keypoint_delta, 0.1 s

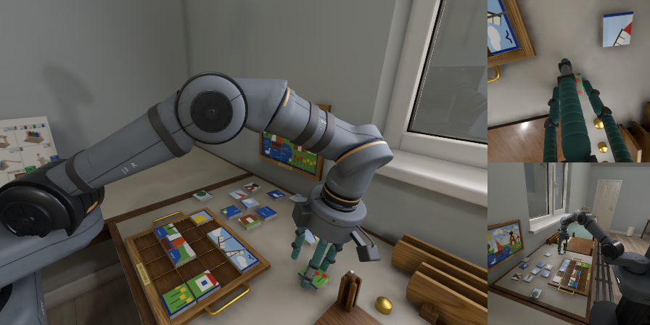R 142 408 393, -13 98 17, 39 -11 91, 61. Base. Camera 431, 0 37 93, 100 1 0

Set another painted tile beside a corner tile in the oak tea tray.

R500490500502499504498501496 B500500500
